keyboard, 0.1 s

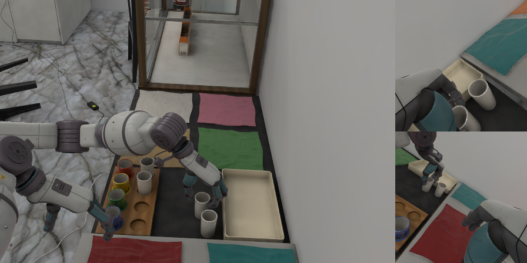R -250 739 612, 0 100 0, 100 0 -3, 119, tips 21 -14 152, 30 130 154, 6 130 155. L 58 858 834, 0 100 -1, -97 0 23, 46, tips 21 -24 153, 30 -90 155, 6 -90 154. Base. Camera 927, 3 58 81, 100 -5 0

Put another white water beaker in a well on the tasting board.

L> x8 thumb 0 -1 0 index 0 2 0 middle 0 2 0
